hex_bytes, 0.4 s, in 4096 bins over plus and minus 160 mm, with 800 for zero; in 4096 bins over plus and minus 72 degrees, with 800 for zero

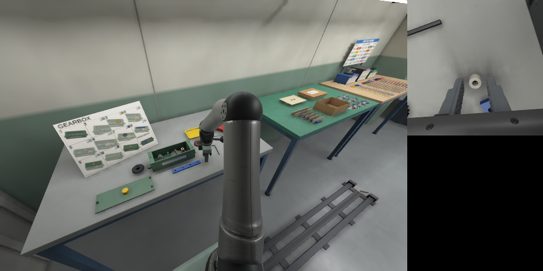R 15 629 583, 0 100 0, 7 0 -100, 32. Base. Camera 651, 0 62 78, 100 0 0

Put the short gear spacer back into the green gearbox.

7FD7FE843800800800B4D800800800
